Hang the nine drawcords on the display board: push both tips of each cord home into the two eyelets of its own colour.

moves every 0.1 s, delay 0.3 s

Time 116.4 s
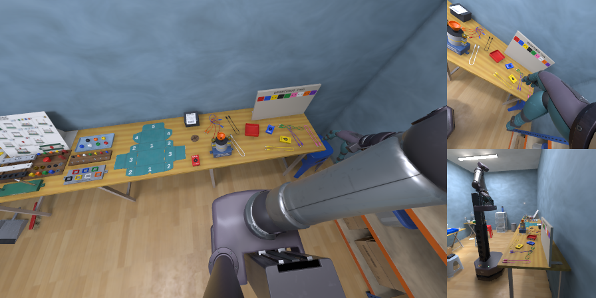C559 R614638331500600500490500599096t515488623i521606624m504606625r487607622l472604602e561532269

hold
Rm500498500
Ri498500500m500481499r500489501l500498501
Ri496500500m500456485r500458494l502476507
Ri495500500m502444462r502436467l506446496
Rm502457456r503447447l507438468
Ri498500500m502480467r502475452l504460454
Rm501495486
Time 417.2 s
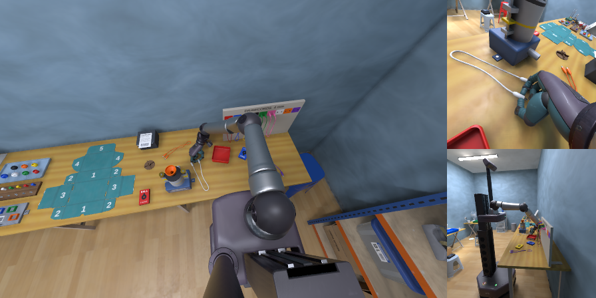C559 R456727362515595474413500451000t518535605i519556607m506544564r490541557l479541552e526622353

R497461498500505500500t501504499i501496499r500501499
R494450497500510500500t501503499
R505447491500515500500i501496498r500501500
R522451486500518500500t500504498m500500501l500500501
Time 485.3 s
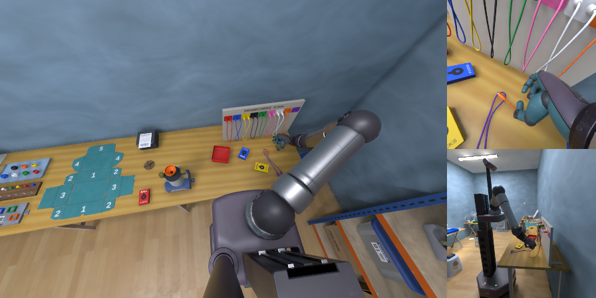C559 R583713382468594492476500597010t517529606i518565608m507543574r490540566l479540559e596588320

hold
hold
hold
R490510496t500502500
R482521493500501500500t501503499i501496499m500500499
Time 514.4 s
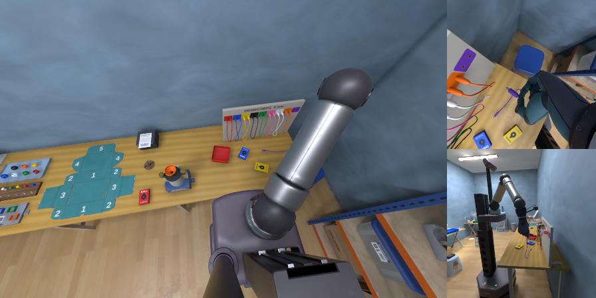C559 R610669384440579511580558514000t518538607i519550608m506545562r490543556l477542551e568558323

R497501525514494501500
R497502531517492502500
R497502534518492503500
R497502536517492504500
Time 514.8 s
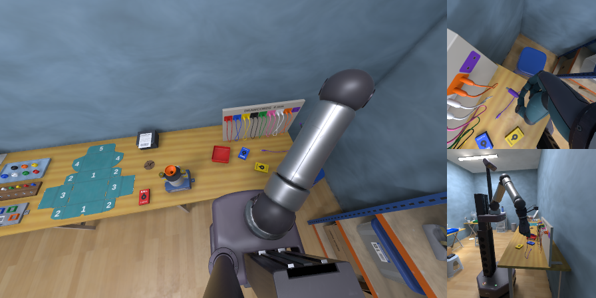C559 R610669388440578514579557520000t518538607i519550608m506545562r490543556l477542551e570559322

R496501536513495503500t502519488i504482486
R495500534t503522485i505480483
R495499527
R495499520t502517489i504483487m500501499r500501499
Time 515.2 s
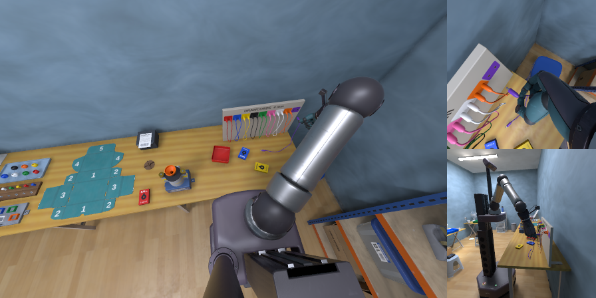C559 R609670399435573522575555537000t518538607i519550608m506545562r490543556l477542551e578564321

R496499513t502515490i504485488
R497499509m500501500
R498499508m500500501
R498499507
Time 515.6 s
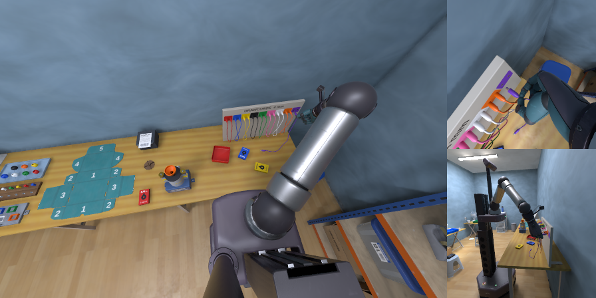C559 R608670407435572524574554539000t518538607i519550608m506546562r490544555l477542551e578567324

R498499507
R498499507499501500500r500499500
R497498509498502500500t502517489i504484487
R496498511497503499500t502520486i504481484
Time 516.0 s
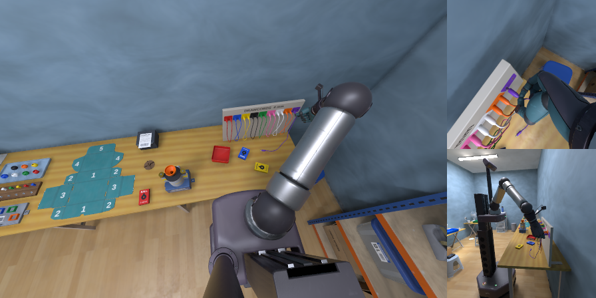C559 R607670410435572524574554539000t518538607i519550608m506546562r490544555l477542550e577569326

R495497512497504499500t503523484i505479482
R494497513498504499500t504526481i506477479
R495497510t504528478i506475475
R495497509t505530475i507474472
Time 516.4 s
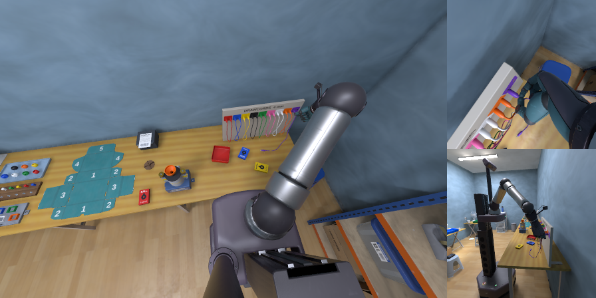C559 R607670412436573524575555536000t518538606i520549608m506546562r490543555l477542551e575570329

R497498505501499500500i507474473
R498498502502497500500
R499498502
hold
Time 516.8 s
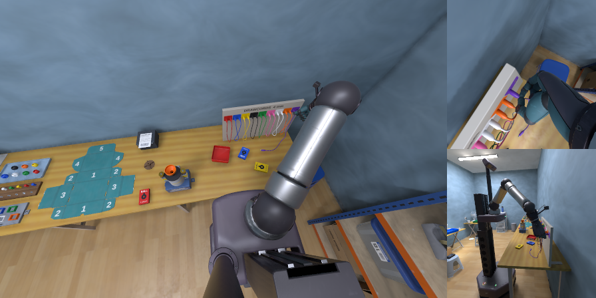C559 R607670413436573524576555533000t518539606i520549607m506546562r490543555l477542551e574570330

R498498502
hold
hold
hold
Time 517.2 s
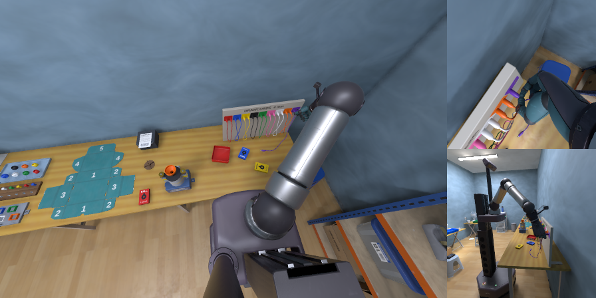C559 R607670412436573524576555536000t518539606i519549607m506546562r490543555l477542551e575570329

R498498502
R498498501t504525481i506478479m500499501r500500502l501499501
R499499500t502511492i502493492m500497504r500497503l501499502
R499498499t500495499i499511499m500498509r500498506l502496506
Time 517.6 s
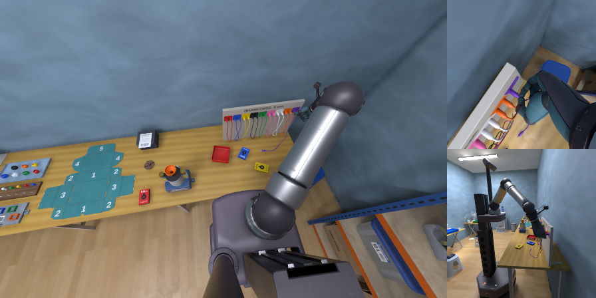C559 R607670412436573524576555536000t518539606i519549608m506546562r490543555l477542551e575570328

R502495498t499490501i498515500m500499510r500498508l501498505
R506491496t499489502i498516501
R510488491t499491501i498509501m500501503r500500504l500500502
R513486485499501500500t500498500i500502500m500500502r500500502l500500502
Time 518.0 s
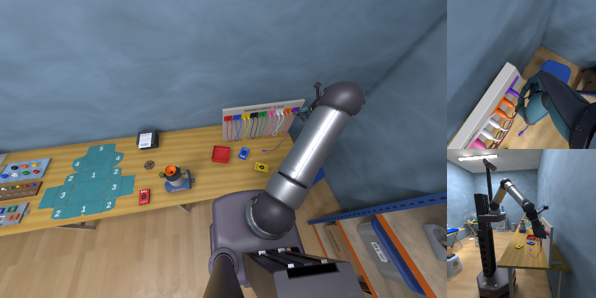C559 R607670412436573524576555536004t518533606i518561607m507543572r490540563l479539556e575569328

R514486473497504499500
R515487461494508498500i500498500r500500501l500500502
R515488452491511497500t500501500
R514490450490511497500
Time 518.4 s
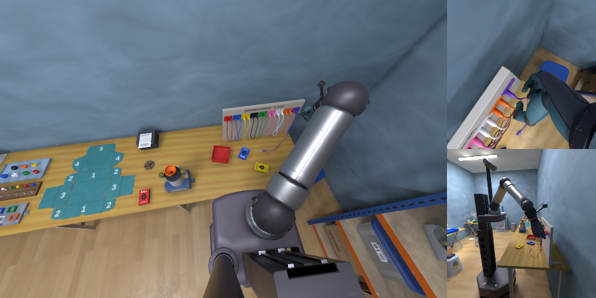C559 R611666407437573524576555533011t517528607i518566607m507543574r490540566l478539558e576567325

R511492456491510497500
R508494466493508498500
R506496477
R504497486
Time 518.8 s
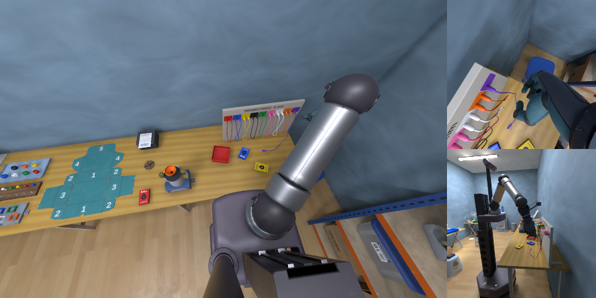C559 R616663394441577524581555520010t517529607i518565608m507543575r490540566l478539559e572559321

R502498492499501500500
hold
hold
R499499499
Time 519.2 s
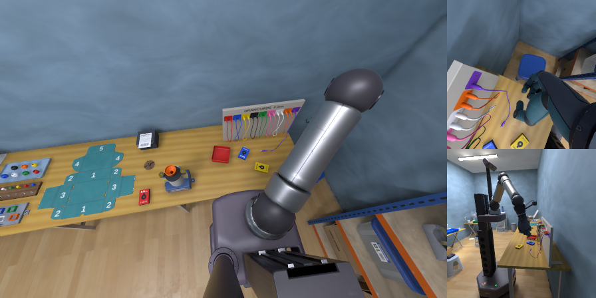C559 R617663388443579524582555515010t517529607i518565608m507543575r490540566l478539559e570557320

hold
hold
hold
R490507497500493497500
R481515495501486494500
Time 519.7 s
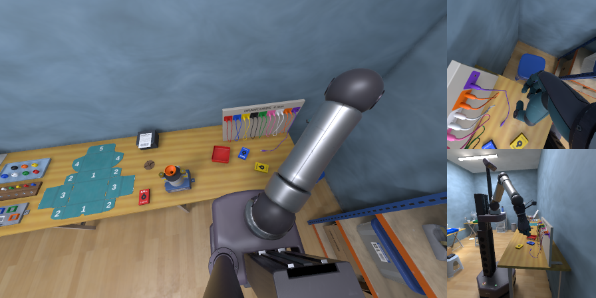C559 R617663388443579524582555514010t517529607i518565608m507543575r490540566l478539559e570556320

R469525493503476490500
R462531492505469487500
R457536491507465486500
R455538490508463486500
R454539490510462487500
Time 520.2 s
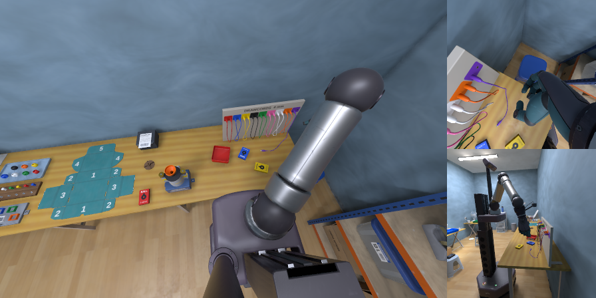C559 R610669386446583514582548532010t517529607i518565608m507543575r490540566l478539559e570555319

R455540490511462487500
R456541491513462489500
R459542492514462490500
R462545493515462492500
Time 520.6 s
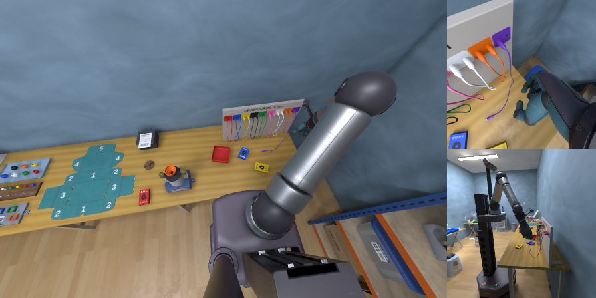C559 R598680383454589503570534563010t517529607i518565608m507543575r490540566l478539559e579557314

R467547494516463493500
R473550496516465495500
R480549497515468497500
R488544498511477499500
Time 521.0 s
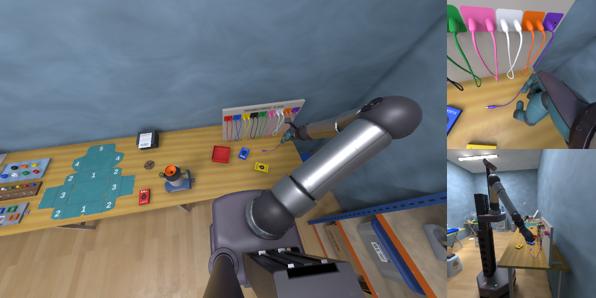C559 R586695381464593498540517590010t517529607i518565608m507543575r490540566l478539559e599573304

R493535498507487500500
R496522498
hold
hold
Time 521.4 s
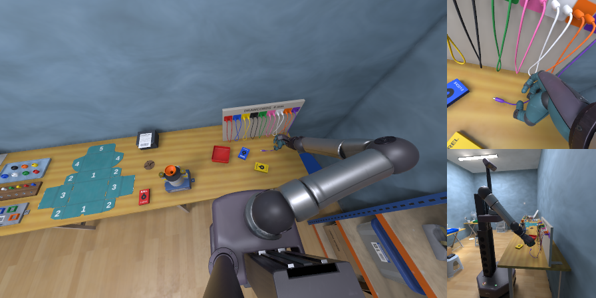C559 R579711380467595501508501600010t517529607i518565608m507543575r490540566l478539559e613597296

hold
hold
R490510500t500502500
R481521500t500504499i500496499m500501499r500500499
